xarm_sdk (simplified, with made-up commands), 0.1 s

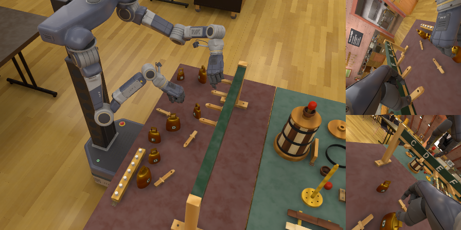R 458 -48 174, 9 3 -100, 96 25 10, 18, tips 15 24 125, 15 70 126, 6 44 74, -10 40 66, -21 39 60. L 637 2 313, 34 0 -94, 0 100 0, 18, tips 15 -23 125, 15 -70 126, 6 -43 74, -10 -40 66, -21 -39 59. Base. Camera 814 -1047 1256, -24 62 -75, 93 36 0
right.set_servo_cartesian([458.4, -48.1, 173.5, 174.4, -0.1, 104.8])
right.set_gripper_position(159)
right.move_thumb(14.7, 23.9, 124.5)
right.move_index(15.3, 69.8, 125.6)
right.move_middle(6.3, 43.8, 74.4)
right.move_ring(-9.7, 40.2, 66.1)
right.move_little(-21.5, 39.2, 60.1)
left.set_servo_cartesian([637.3, 1.5, 312.9, -179.8, 20.1, -180.0])
left.set_gripper_position(161)
left.move_thumb(15.1, -23.5, 124.7)
left.move_index(14.9, -69.8, 125.7)
left.move_middle(6.4, -43.4, 74.1)
left.move_ring(-9.6, -40.3, 65.5)
left.move_little(-21.4, -39.0, 59.3)
base.move(0.0, 0.0, 0.0)

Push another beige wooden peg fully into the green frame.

right.set_servo_cartesian([458.6, -48.4, 173.4, 174.4, -0.1, 104.9])
right.set_gripper_position(163)
right.move_thumb(14.7, 24.3, 124.6)
right.move_index(15.1, 69.9, 125.6)
right.move_middle(6.2, 44.3, 74.9)
right.move_ring(-9.7, 40.1, 66.1)
right.move_little(-21.3, 39.2, 60.1)
left.set_servo_cartesian([637.3, 1.2, 312.8, -179.8, 20.1, -180.0])
left.set_gripper_position(160)
left.move_thumb(15.0, -23.5, 124.7)
left.move_index(14.8, -69.4, 125.6)
left.move_middle(6.4, -43.7, 73.7)
left.move_ring(-9.6, -40.6, 65.5)
left.move_little(-21.6, -39.4, 58.8)
base.move(0.0, -53.9, 0.0)
